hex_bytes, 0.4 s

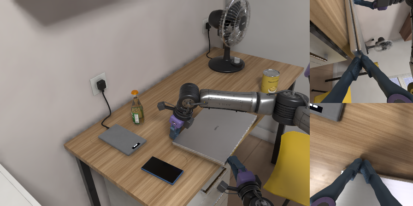R 17 719 842, -26 95 19, 62 1 79, 0. L 209 731 696, -14 1 99, -1 -100 1, 0. Camera 743, -5 56 83, 100 8 0

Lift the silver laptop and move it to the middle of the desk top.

7FB800806800800800FED80D88880088180278AFFF
